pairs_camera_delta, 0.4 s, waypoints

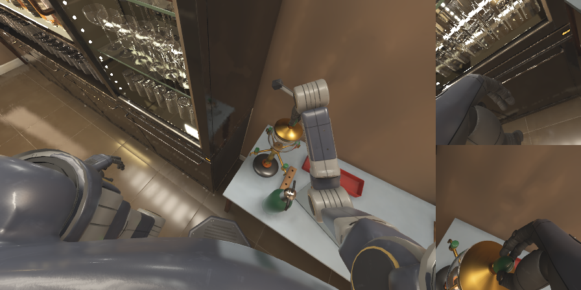R 296 -97 623, 0 50 87, 70 -62 36, 17, tips 13 27 124, 23 60 125, 5 59 125, -10 43 56, -22 42 51. L -409 113 641, 0 50 87, -39 80 -46, 41, tips 15 -19 124, 24 -75 126, 6 -74 126, -10 -40 66, -21 -39 59. Base. Head 12 60. Camera 936, 0 -50 -86

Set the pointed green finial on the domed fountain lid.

R: position x=+0 y=+4 z=+2 rotation rx=-0.4 ry=+9.0 rz=+14.6 grip=-14 thumb thumb_x=+2 thumb_y=+25 thumb_z=-8 index index_x=-2 index_y=-10 index_z=-3 middle middle_x=+0 middle_y=-14 middle_z=-7 ring ring_x=+0 ring_y=+0 ring_z=+0 little little_x=+1 little_y=-1 little_z=+0 | L: position x=+0 y=+0 z=+0 thumb thumb_x=+0 thumb_y=+0 thumb_z=+0 index index_x=+0 index_y=+0 index_z=+0 ring ring_x=+0 ring_y=-1 ring_z=+0 little little_x=+0 little_y=+0 little_z=+0 | base forward=+0 left=+0 turn_left=+0.0 | head pan=+0.1 tilt=+0.0
